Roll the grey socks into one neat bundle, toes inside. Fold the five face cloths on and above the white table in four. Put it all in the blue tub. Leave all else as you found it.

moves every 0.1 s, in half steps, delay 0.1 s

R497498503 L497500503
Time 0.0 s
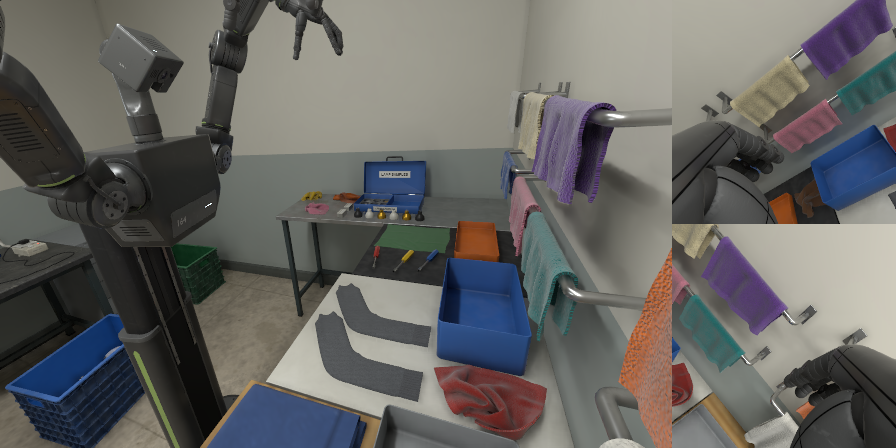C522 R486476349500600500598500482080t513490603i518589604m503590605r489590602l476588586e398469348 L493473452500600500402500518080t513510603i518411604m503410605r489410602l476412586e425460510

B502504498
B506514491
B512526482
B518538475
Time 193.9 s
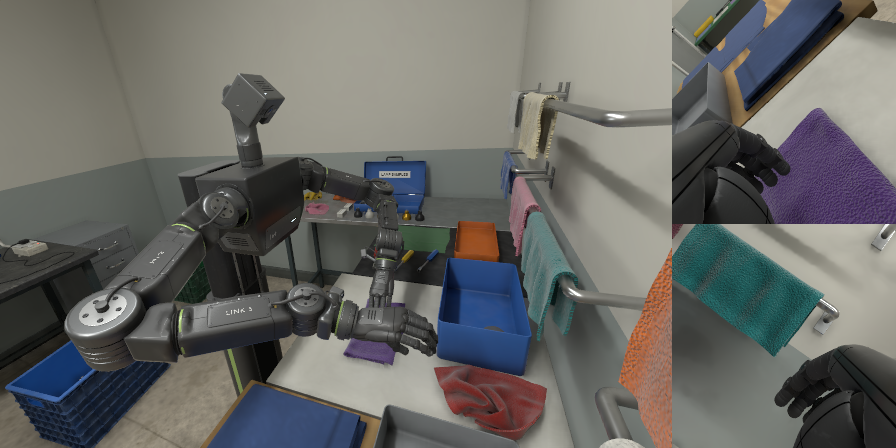C522 R527600355563578496574439474044t513511604i518567605m503568605r489568602l477570592e409571345 L518643435499600497538504592060t513497604i518425605m503425605r490424602l477424591e533584530

L495542497502494499500
L495542497
L496540499502494499500
R497498505 L496534501e497512490
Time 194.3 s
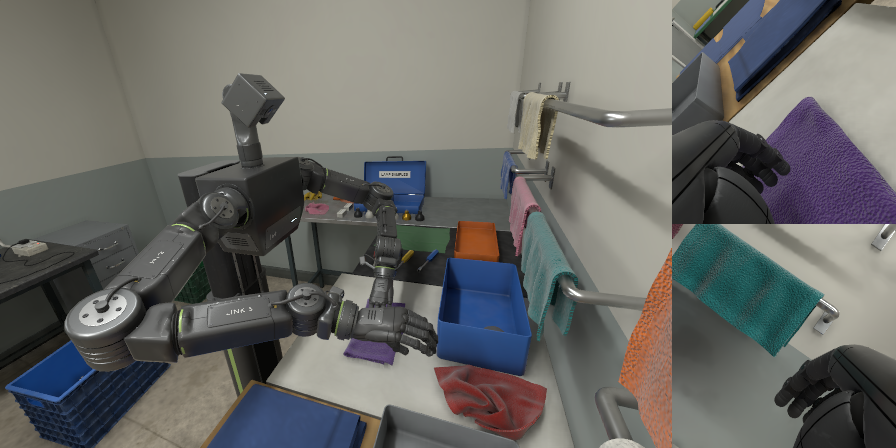C522 R527600355563578496574439474044t513511604i518567605m503568605r489568602l477570592e409571345 L518649434499600498536502593060t513497604i518425605m503425605r490424602l477424591e532587528

L497528503
L499524502
R499498502 L499520502
L499516502
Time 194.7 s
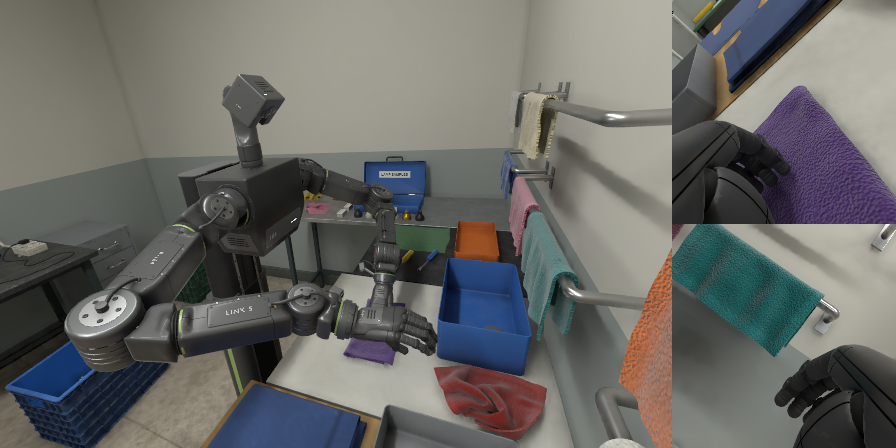C522 R526600356563578496574439474044t513511604i518567605m503568605r489568602l477570592e409571345 L517654434499600499534502594060t513497604i518425605m503425605r490424602l477424591e531589527

L499512502
L499508502
hold
L499504502
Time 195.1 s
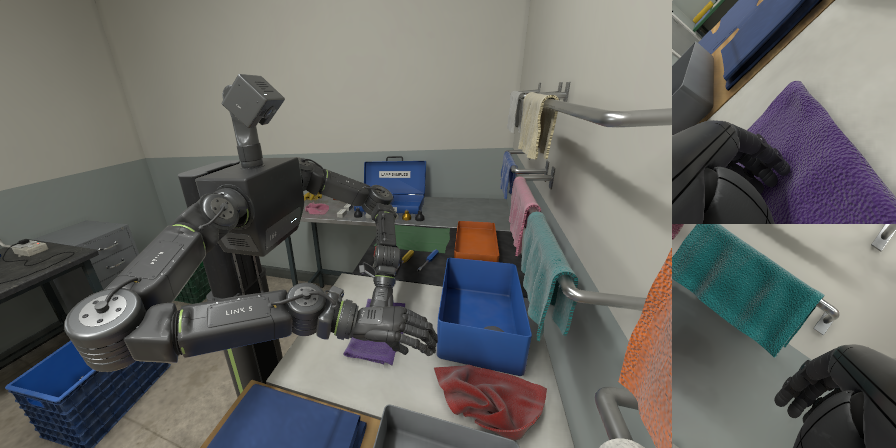C522 R526600356563578496574438474044t513511604i518567605m503568605r489568602l477570592e409571345 L517656434499600498534502594060t513497604i518425605m503425605r490424602l477424591e531590527

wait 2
Lt500494500i500505500m500505500r500504500l500505500
Ll500505500
Lt500494500i500505500m500505500r500505500l500504500
Lt500494500i500505500m500505500r500505500l499500499
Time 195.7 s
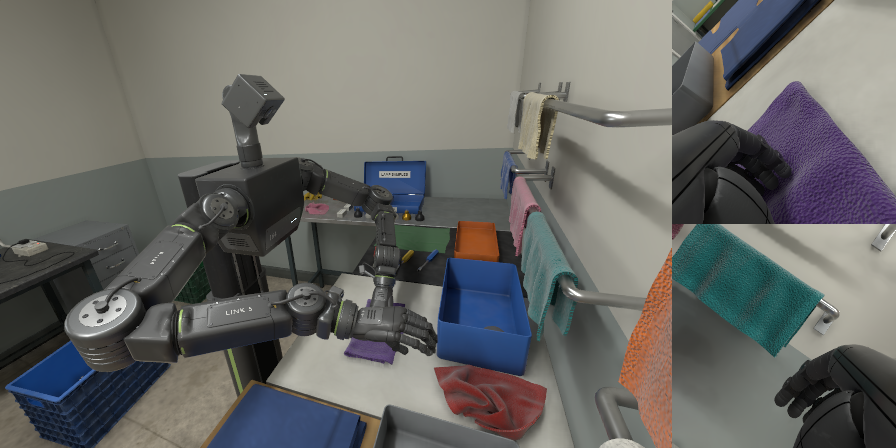C522 R526600356563578496574438474044t513511604i518567605m503568605r489568602l477570592e409571345 L517656434499600498534502594054t512495604i518428605m503428605r490427602l478430593e531590527

Lt500494500i500505500m500505500r500505500l499498498
Li500505500m500505500r500505500
Lt500494500i500505500m500505500r500505500
Li500505500m500505500r500505500l499502499
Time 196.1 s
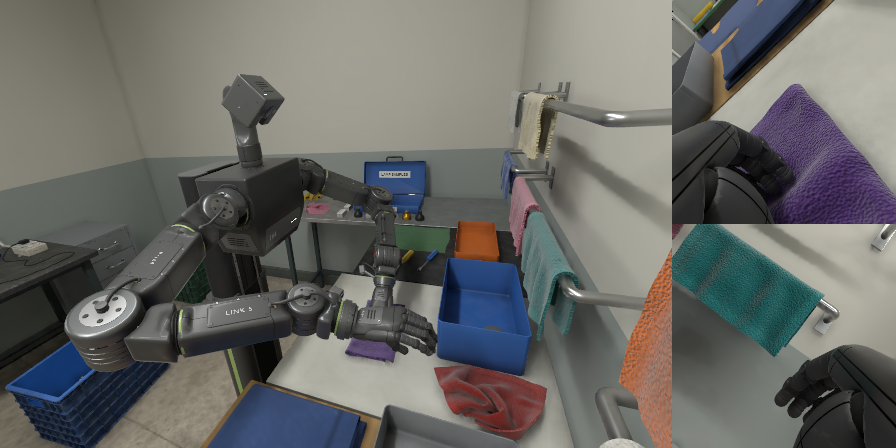C522 R526600356563578496574438474044t513511604i518567605m503568605r489568602l477570592e409571345 L517656434499600498534502594045t512491604i518433605m503433605r490433602l477430592e531590527

Lt500495500i500505500m500505500r500505500l500505500
Lt500495500i500505500m500505500r500505500l500506500
Li500505500m500505500r500505500l500506500
Lt500495500i500505500m500505500r500506500l500506500
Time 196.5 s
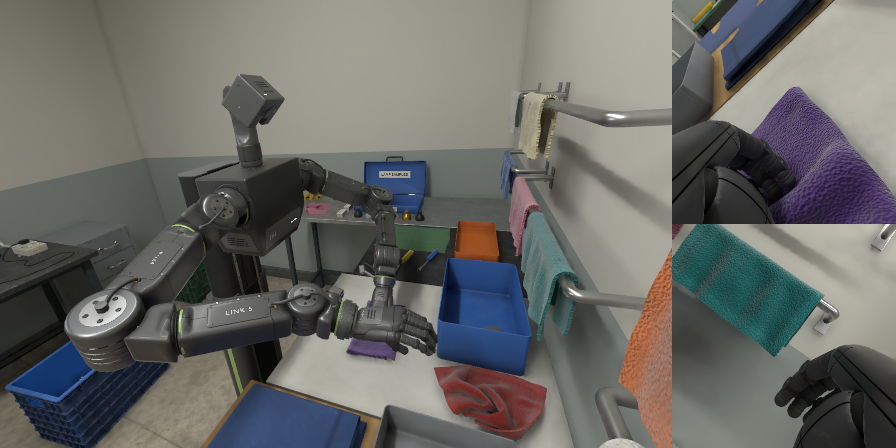C522 R526600356563578496574438474044t513511604i518567605m503568605r489568602l477570592e409571345 L517656434499600498534502594036t512487604i518438605m503439605r490439602l477435591e531590527

Li500505500m500505500r500506500l500506500
Lt500495500i500505500m500505500r500506500l500505500
Lt500495500i500506500m500505500r500506500l500505500
Lt500495500i500506500m500505500r500506500l500505500
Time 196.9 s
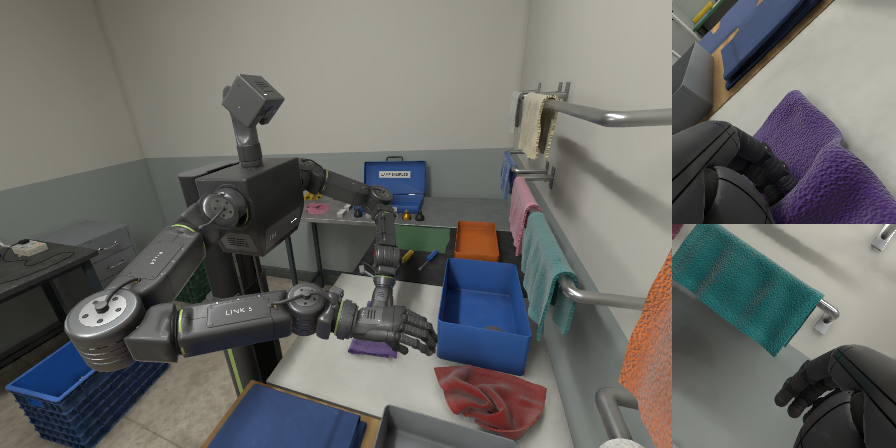C522 R526600356563578496574438474044t513511604i518567605m503568605r489568602l477570592e409571345 L517656434499600498534502594028t512484604i518443606m503444605r490446603l477442591e531590527

Lt500495500i500506500m500505500r500506500l500505500
Lt500494500i500506500m500505500r500506499l500505500
Lt500494500i500507500m500505500r500506499l500504500
Lt500493500i500507499m500505500r500506500l500504500
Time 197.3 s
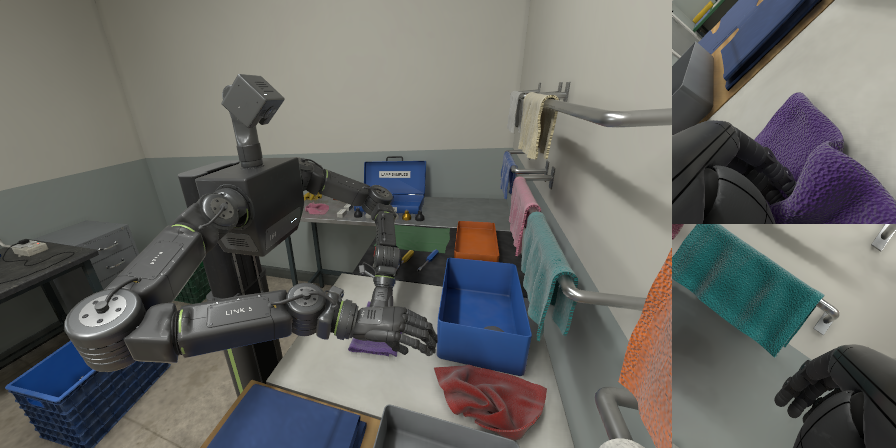C522 R526600356563578496574438474044t513511604i518567605m503568605r489568602l477570592e409571345 L517656434499600498534502594018t512481605i518449606m503450605r490453602l477448591e531590527

Lt500493500i500508499m500505500r500505500l500504500
Lt500492500i500508499m500505500r500505500l500504500
Lt500496499m500505500r500505500l500504500
Li499507498m500506500l500505500
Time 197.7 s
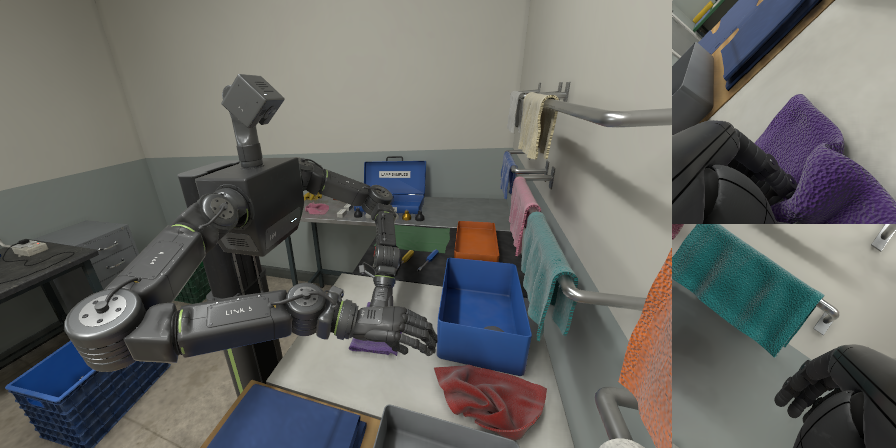C522 R526600356563578496574438474044t513511604i518567605m503568605r489568602l477570592e409571345 L517656434499600498534502594011t512479606i518455606m503454606r489459603l477453592e531590527

Li499507498m500506499l500505500
Lt501493499i499503499m500503499l500505500
Lt501485497i499506498m501502498
Lt502478494i499509496m501504497
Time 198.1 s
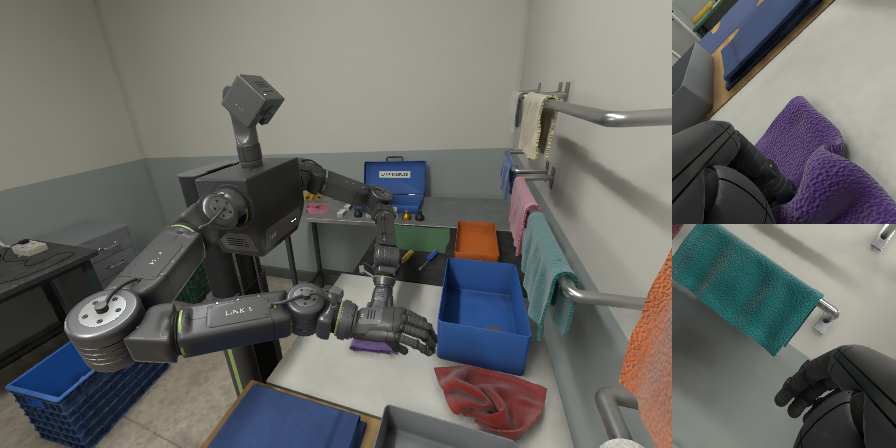C522 R526600355563578496574438474044t513511604i518567605m503568605r489568602l477570592e409571345 L517656434499600498534502594010t512480605i518458605m503458606r489461603l477459592e531590527

Lt503474492i499511495m501506497l500501500
hold
Lm500505498
L499504502r500501499
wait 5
Li497511495
hold
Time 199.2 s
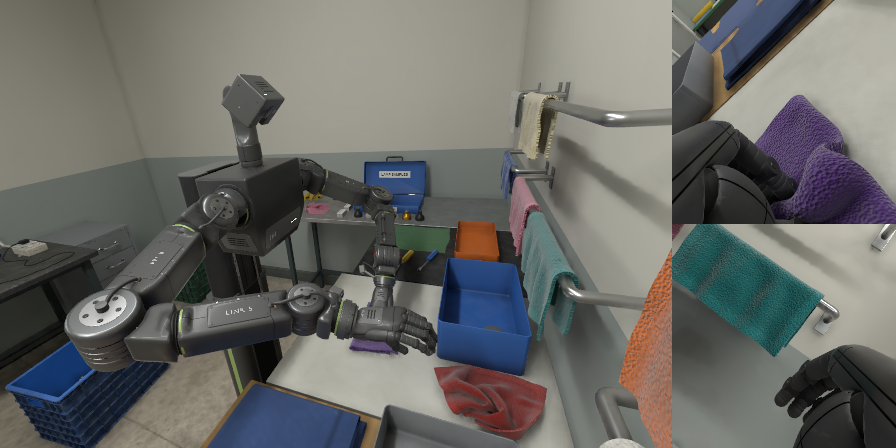C522 R526600356563578496574438474044t513511604i518567605m503568605r489568602l477570592e409571345 L517656434499600498534502594005t512477605i519458605m503458605r489461602l477460592e531590527

Li499512495
hold
hold
hold
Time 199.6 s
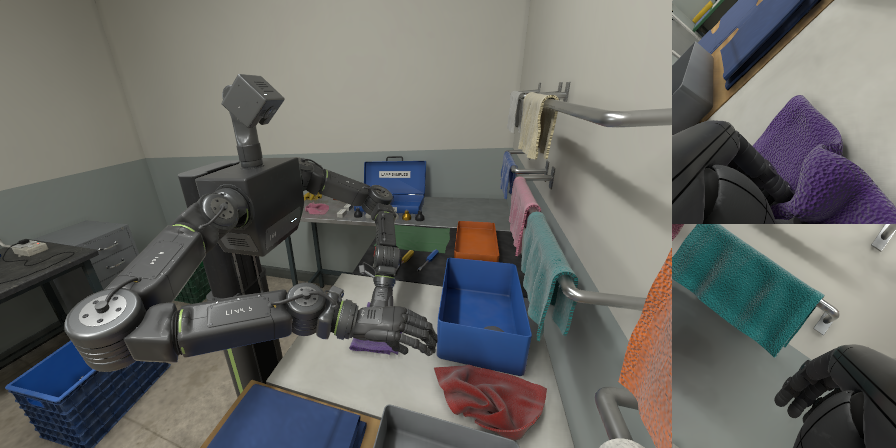C522 R526600356563578496574438474044t513511604i518567605m503568605r489568602l477570592e409571345 L517656434499600498534502594005t512476605i516459605m503458605r489461602l477460592e531590527

Lm501505498
hold
hold
L499506502
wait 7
L499498502
L499490502
L499478502
L499468502i500512495
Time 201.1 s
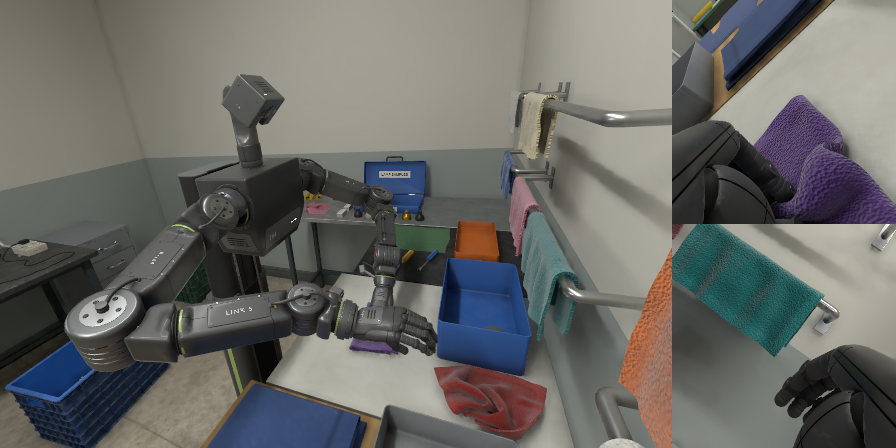C522 R526600356563578496574439474044t513511604i518567605m503568605r489568602l477570592e409571345 L517655434499600498534502594005t512476605i516459605m503458606r489461602l477460592e531590527

L499456502
L499450502t502477493m500506497
L501448502
L502448501t501477492m501507497
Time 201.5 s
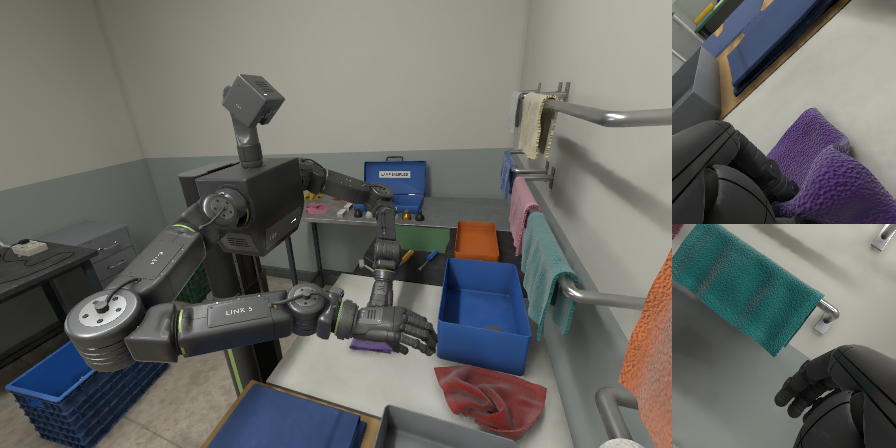C522 R526600356563578496574438474044t513511604i518567605m503568605r489568602l477570592e409571345 L517650434499600498534502594004t514476605i520460605m503458606r489461602l477460592e532588528

L501448504t501476492
L501448504500498500500
L503448505499494498500
L504450507500488500500
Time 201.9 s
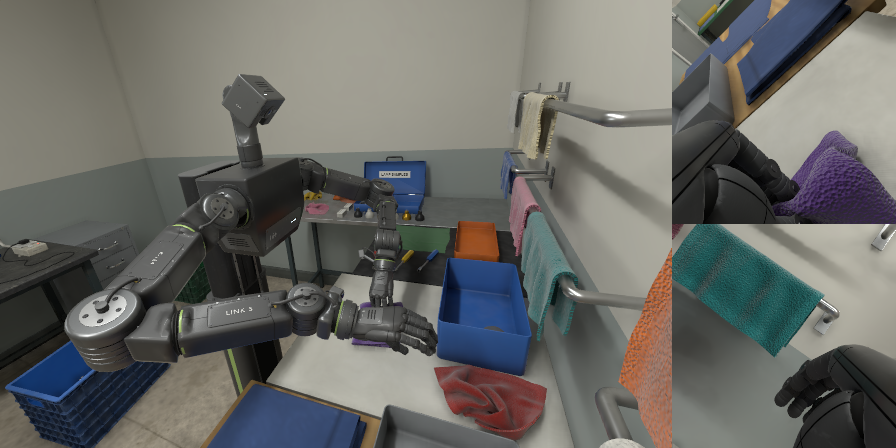C522 R527600356563578496574439474044t513511604i518567605m503568605r489568602l477570592e409571345 L518641434499600498534502594003t514475605i520459605m504458606r489461602l477460592e533584529

L506450509500486500500
L509452510500484500500e506474513
L511452511500484500500e506472515
L514452513500482500500
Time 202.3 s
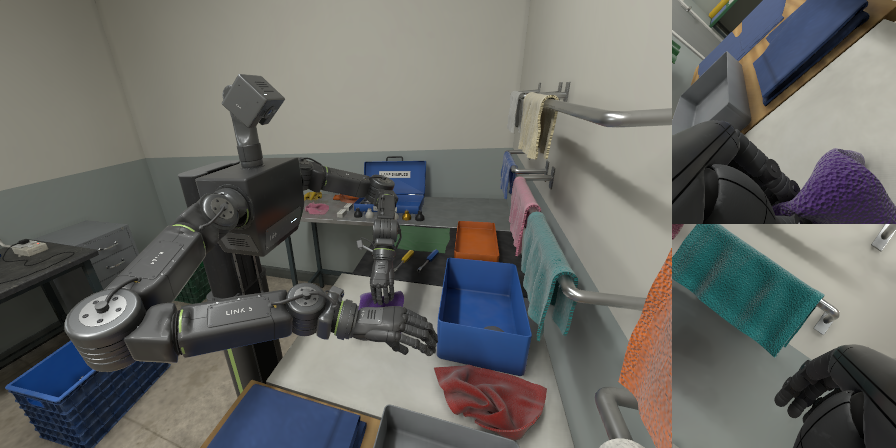C522 R526600356563578496574438474044t513511604i518567605m503568605r489568602l477570592e409571345 L519633435500600498527502596003t514475605i520459605m504458606r489461602l477460592e534581531

L514452515500482500500
L517452516500482500500m500508496
L520452520500484500500
L520454520500484500500
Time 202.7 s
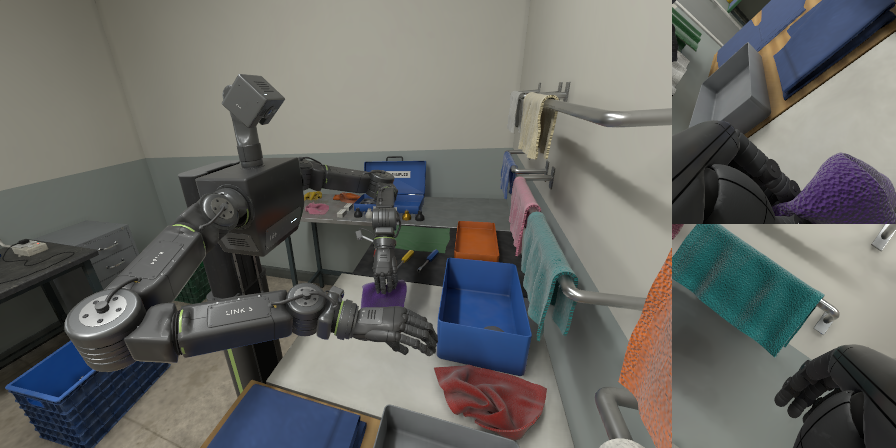C522 R526600356563578496574439474044t513511604i518567605m503568605r489568602l477570592e409571345 L522626437500600498517502599003t513475605i520459605m504458606r489461602l477460592e535576534

L522456521500484500500
L520460520500486500500
L517468518500488500500
L512474513500490500500
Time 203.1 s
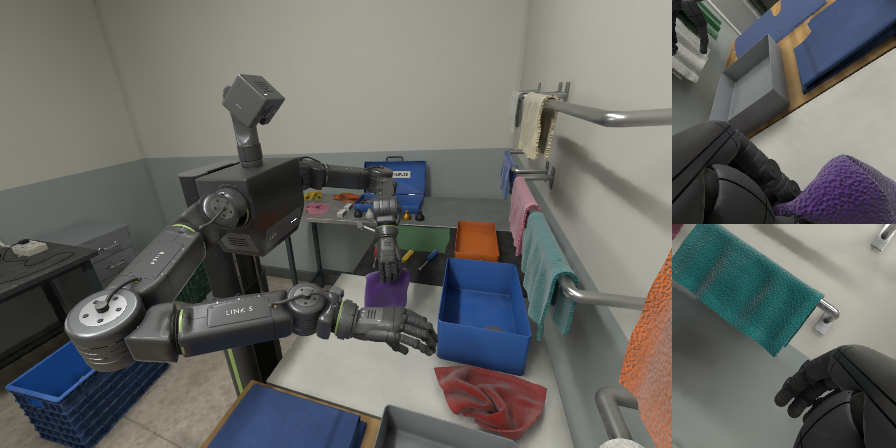C522 R527600356563578496574438474044t513511604i518567605m503568605r489568602l477570592e409571345 L525619440500600498509502600003t512475605i520460605m503458606r489461602l477460592e535573538

L506484509
hold
hold
hold
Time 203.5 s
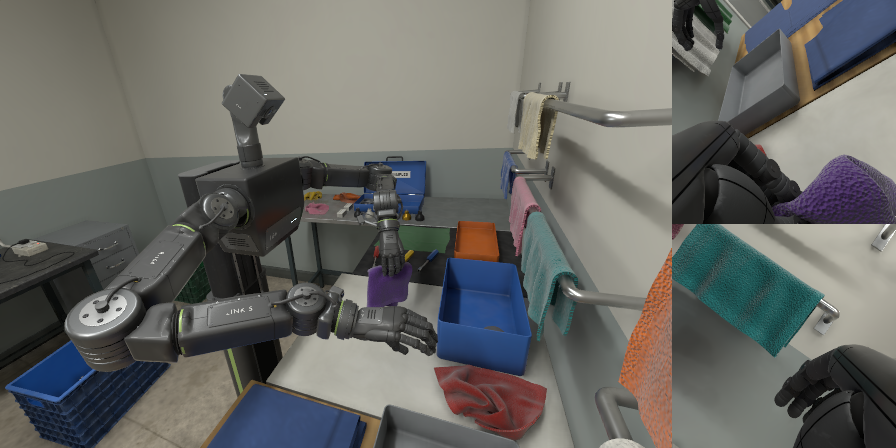C522 R526600356563578496574439474044t513511604i518567605m503568605r489568602l477570592e409571345 L527616442500600498504502600003t512475605i520460605m503458606r489461602l477460592e534571540

hold
hold
hold
hold
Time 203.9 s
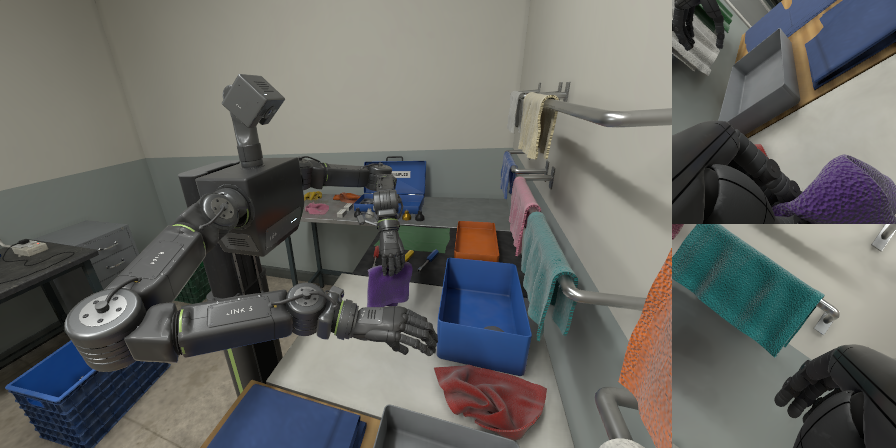C522 R527600356563578496574439474044t513511604i518567605m503568605r489568602l477570592e409571345 L527616442500600499504501600003t512475605i520460605m503458606r489461602l477460592e534571540

hold
hold
hold
hold
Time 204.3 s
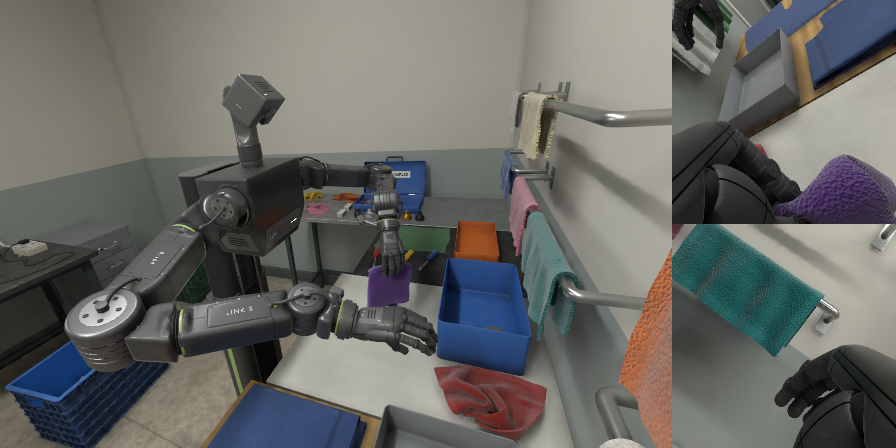C522 R527600356563578496574439474044t513511604i518567605m503568605r489568602l477570592e409571345 L527616442500600499504501600003t512475605i520460605m503458606r489461602l477460592e534571540

hold
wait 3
L503488505498496501500
L511476510498490499500
L520460513498484499500
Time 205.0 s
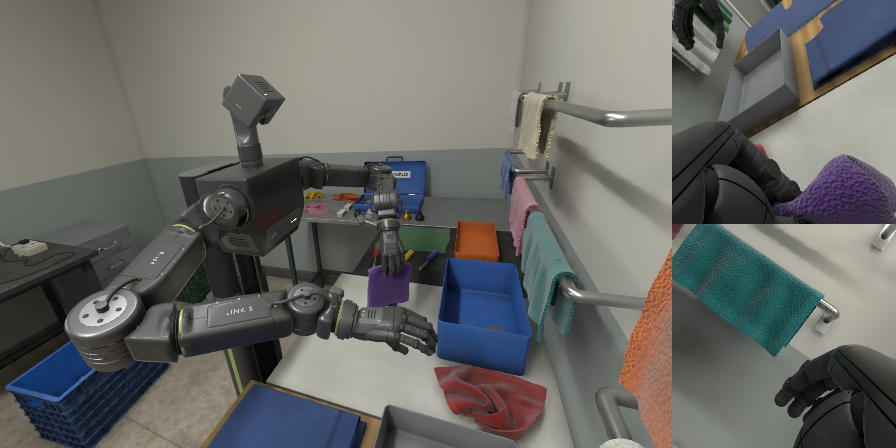C522 R527600356563578496574439474044t513511604i518567605m503568605r489568602l477570592e409571345 L527615442500600498504502600003t512475605i520460605m503458606r489461602l477460592e534571540

L527448517498478499500
L535438522496472499500
L540438525496468499500
L544442525496466499500
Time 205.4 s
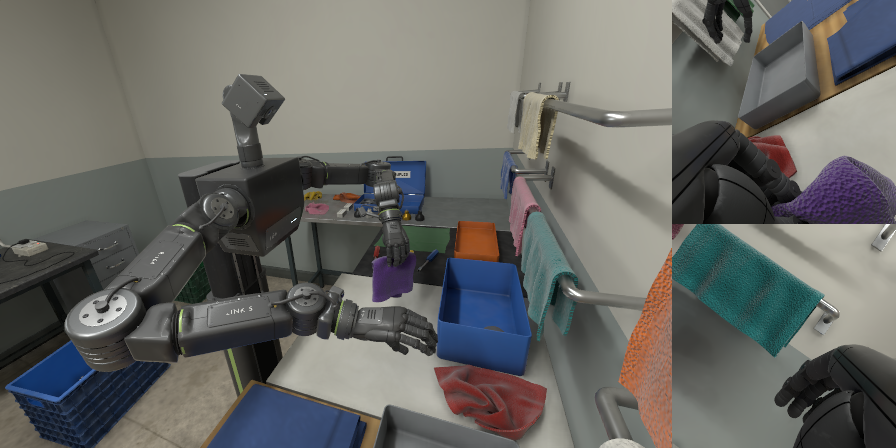C522 R527600356563578496574438474044t513511604i518567605m503568605r489568602l477570592e409571345 L531608444501600497493503600003t512475605i520460605m503458606r489461602l477460592e534568543

L549450526496464501500
L550456526498462501500e495474520
L552462525500460500500
L552466525500458500500
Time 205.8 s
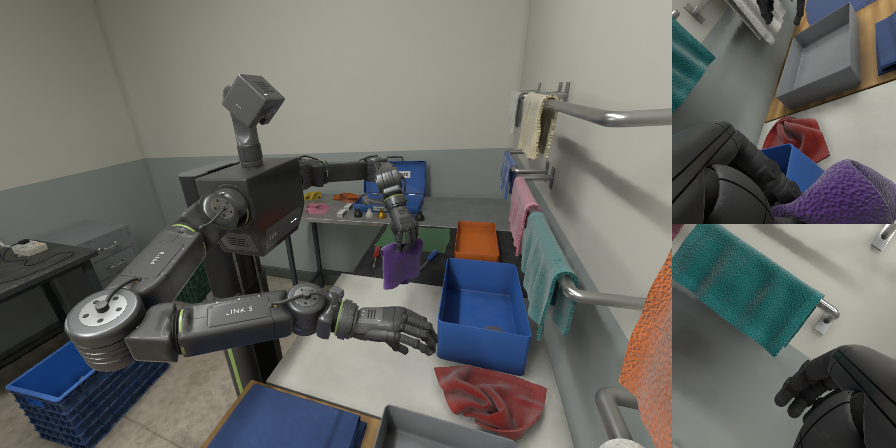C522 R527600356563578496574438474044t513511604i518567605m503568605r489568602l477570592e409571345 L539600448501600495474505596003t511475605i520460605m503458606r489461602l477460592e533564547

L555468527499458498500
L557472526499456498500
L558476524499456498500
L560482521500458500500
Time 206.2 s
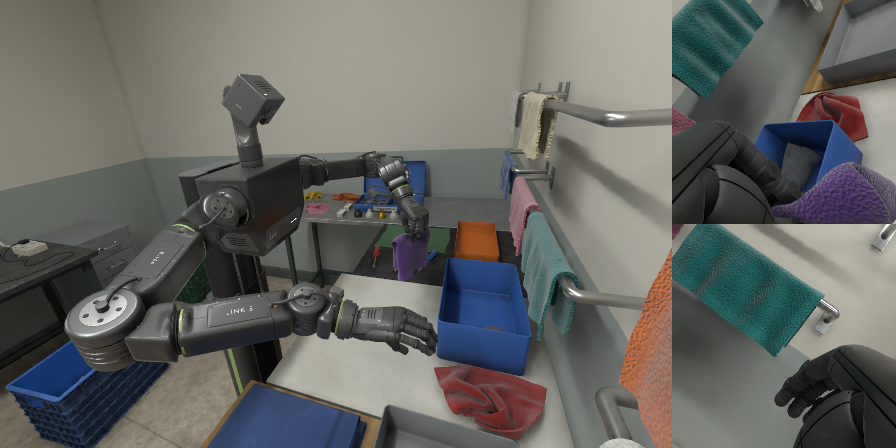C522 R527600356563578496574438474044t513511604i518567605m503568605r489568602l477570592e409571345 L548595452502600495452505588003t510475605i520461605m503458606r489461603l477460592e532561549

L561488519500458500500
L564494516502458501500
L566498515502458501500
L572500514503458503500e512484474
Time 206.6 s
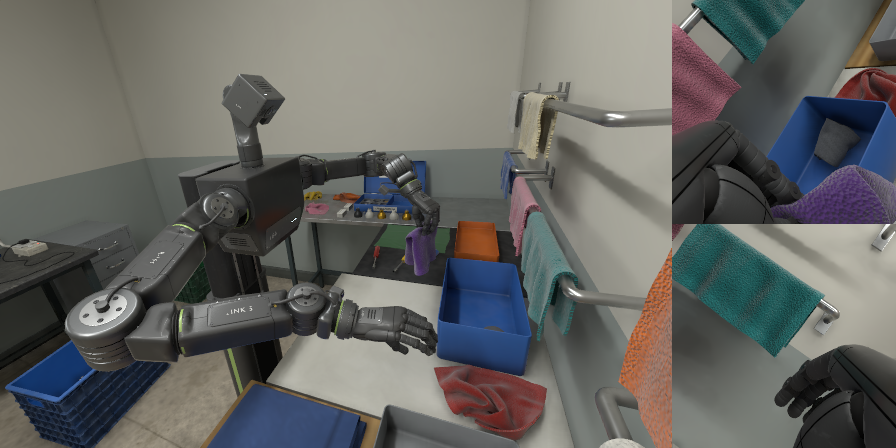C522 R527600356563578496574439474044t513511604i518567605m503568605r489568602l477570592e409571345 L558593454503600496433505574002t509475605i520461604m503458606r489460603l477460592e533560548

Re504496499 L575502511503458503500e513474472
L574504507503458503500e515468465
L573506501505458503500e514468459
L569516496505464503500e516478452
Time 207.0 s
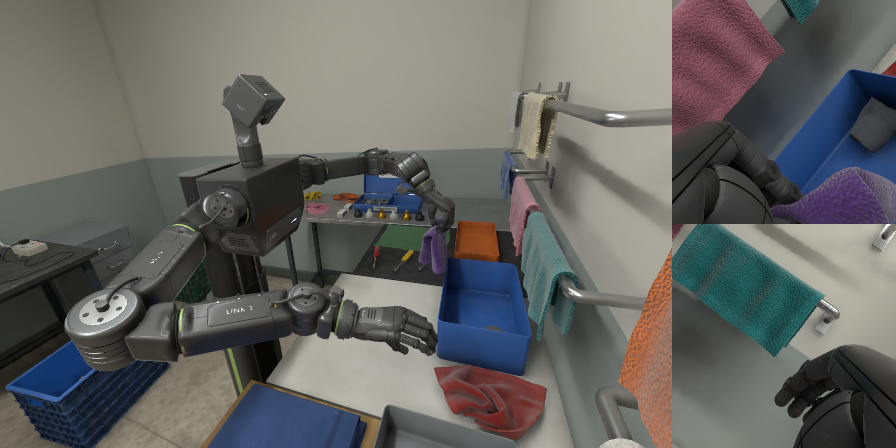C522 R527600356563578496574438474044t513511604i518567605m503568605r489568602l477570592e409570345 L570593456501600499417502556002t508475605i519462604m503458606r489460603l477460592e534557544

L566528491503474505500e514494453
L557548489504482507500
L548564487504486507500
L531576492504492507500
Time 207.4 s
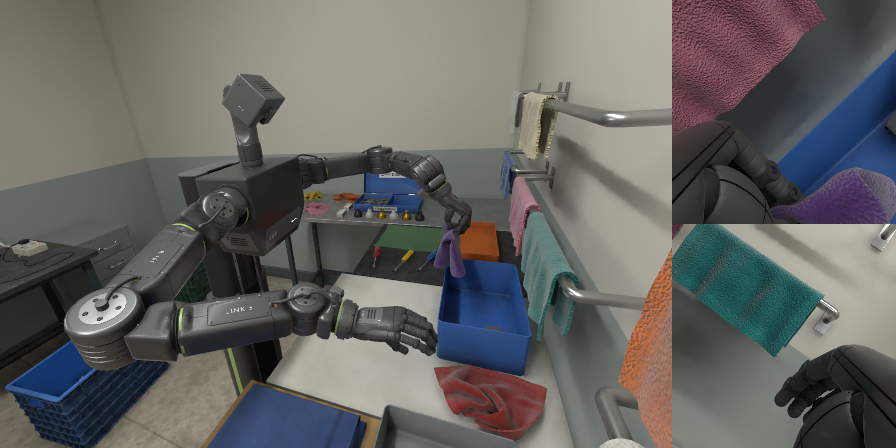C522 R527600356563578496574438474044t513511604i518567605m503568605r489568602l477570592e409570345 L581597455498600501409497542002t508475605i519462604m503458606r489460603l477460592e537555537

L515582496503496505500
L502584501502498506500
L497584503502498506500
L493580504502500506500e499530490
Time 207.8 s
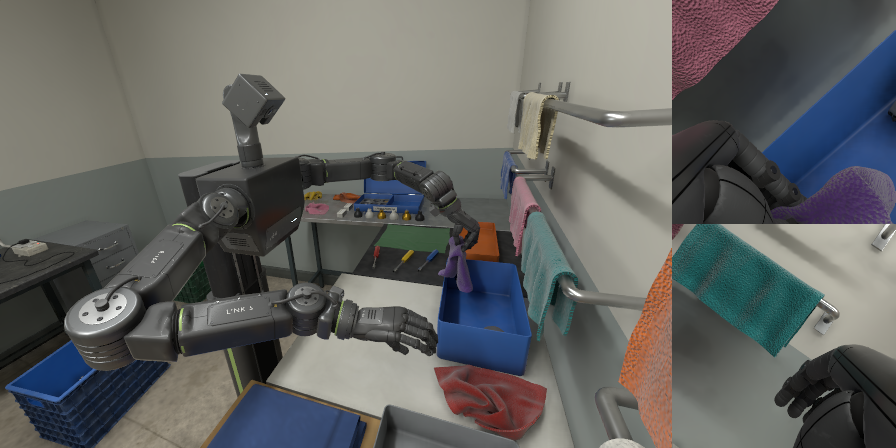C522 R527600356563578496574439474044t513511604i518567605m503568605r489568602l477570592e409570345 L585610453494600503408493538002t508475605i519462604m503458606r489460603l477460592e538561532

L491574505503500505500
L491560505503500505500
L491544505
L493526504
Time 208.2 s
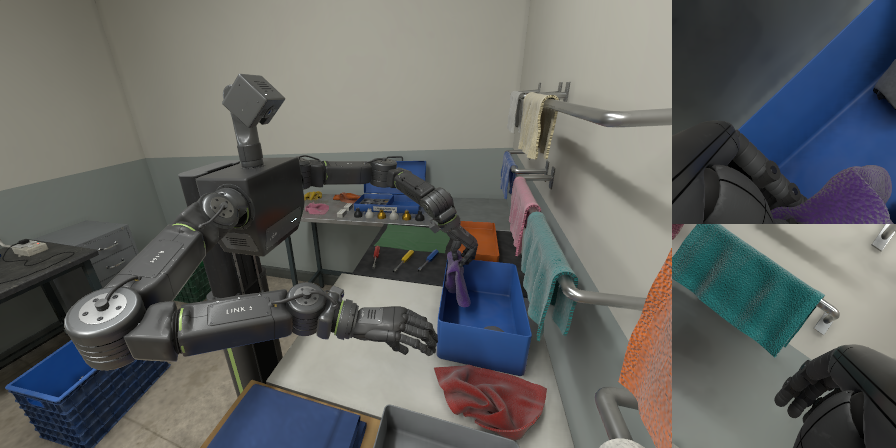C522 R527600356563578496574439474044t513511604i518567605m503568605r489568602l477570592e409570345 L584622454490599505408489538002t508475605i519462604m503458606r489460603l477460592e538565531

hold
hold
hold
hold
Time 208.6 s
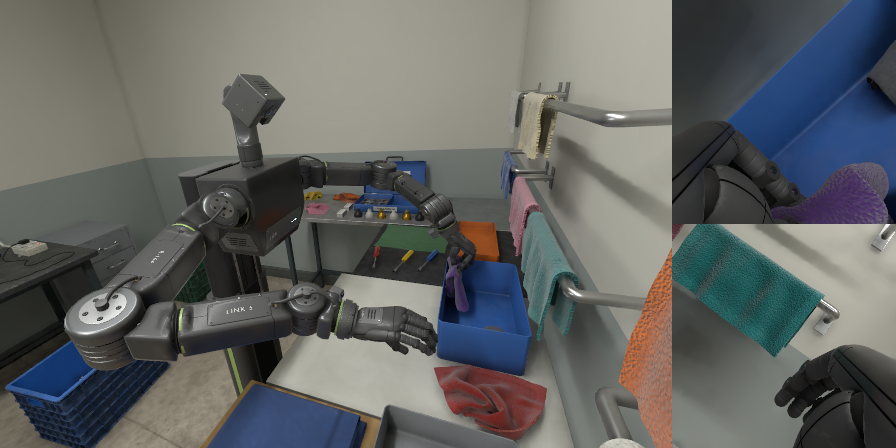C522 R527600356563578496574439474044t513511604i518567605m503568605r489568602l477570592e409570345 L583626454489599505408488538002t508475605i519462604m503458606r489460603l477460592e537567531

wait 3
L498498501
hold
hold
L499504502501500502500
L499512502
L501522502501500504500
L504530499
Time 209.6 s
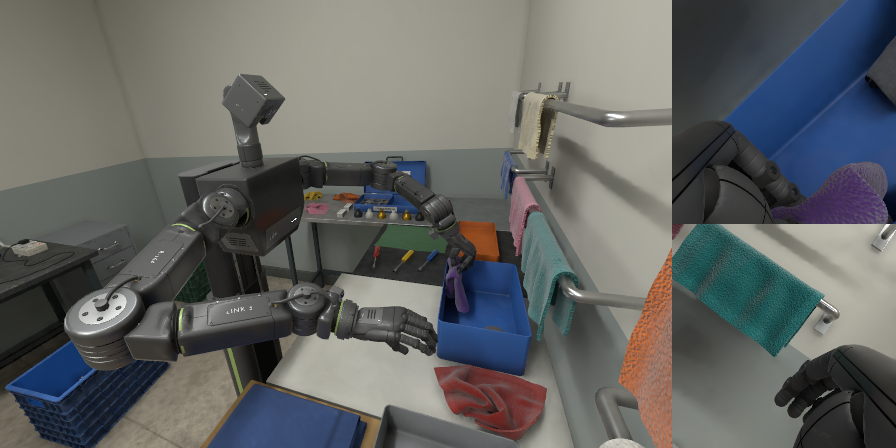C522 R527600356563578496574439474044t513511604i518567605m503568605r489568602l477570592e409570345 L583627454489599505408487538002t508475605i519462604m503458606r489460603l477460592e537567530

L512534497
L517536493
L525536491
L528536490
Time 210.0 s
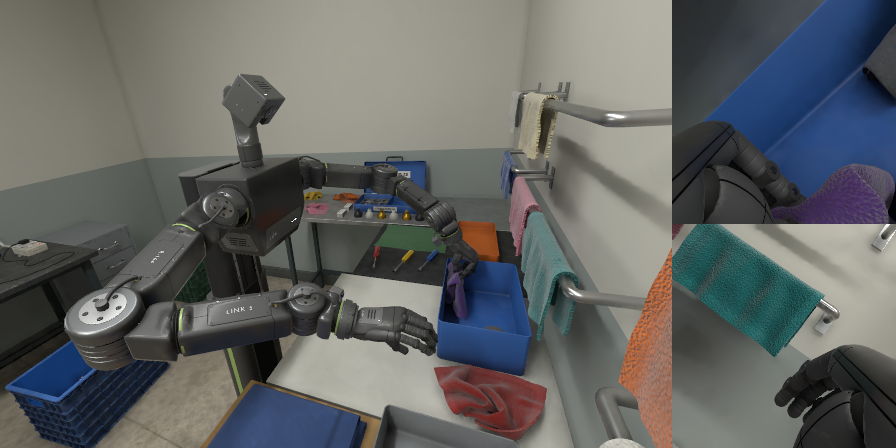C522 R527600356563578496574439474044t513511604i518567605m503568605r489568602l477570592e409570345 L585632453487599506409486538002t508475605i519462604m503458606r489460603l477460592e537570528

L530534490
L532532487
L532532487
L534532489499498496500
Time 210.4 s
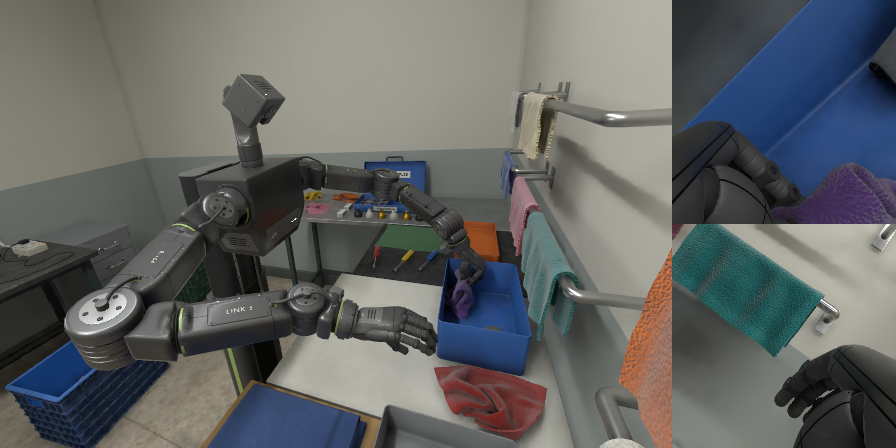C522 R527600356563578496574439474044t513511604i518567605m503568605r489568602l477570592e409570345 L591638451487599506409486538002t508475605i519462604m503458606r489460603l477460592e537573522

L534532489
L534530487499500496500
L534528487
L534526487499500496500
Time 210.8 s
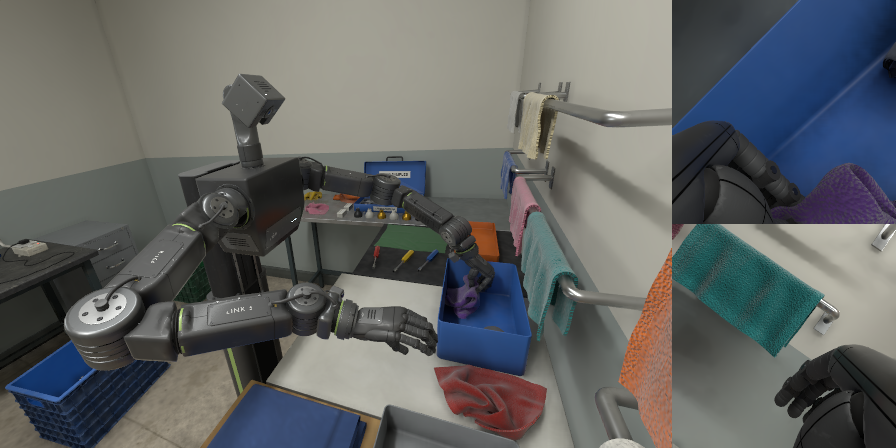C522 R527600356563578496574439474044t513511604i518567605m503568605r489568602l477570592e409570345 L596643449488599505408487538002t508475605i519462604m503458606r489460603l477460592e537576515

L534524489
L530520490
L525516491
L519512493
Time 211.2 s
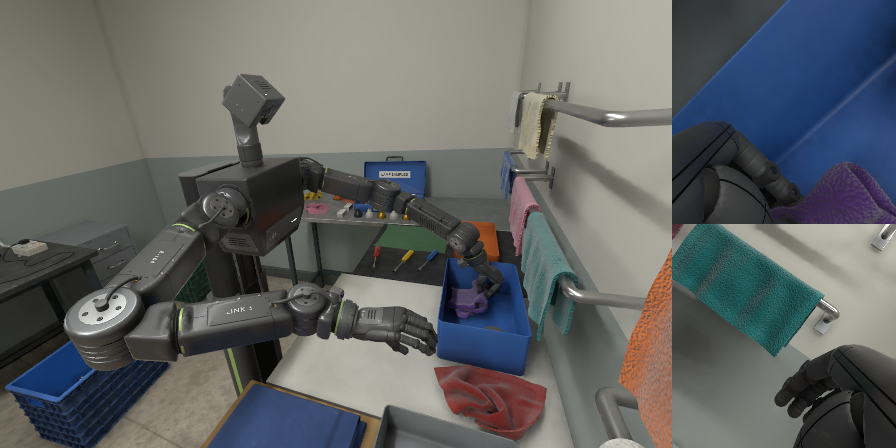C522 R527600356563578496574439474044t513511604i518567605m503568605r489568602l477570592e409570345 L602647446489599505408488538002t508475605i519462604m503458606r489460603l477460592e535579507

L512506497499500498500
hold
hold
hold
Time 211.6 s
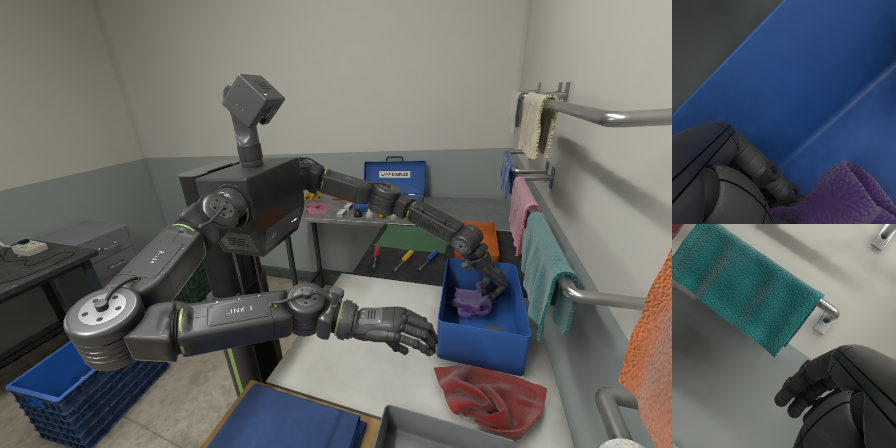C522 R526600356563578496574439474044t513511604i518567605m503568605r489568602l477570592e409570345 L604649445490599505408489538002t508475605i519462604m503458606r489460603l477460592e534580501

hold
L493492504
L487484506501500502500
L480472510502500506500
L473464514503500510500e513474532
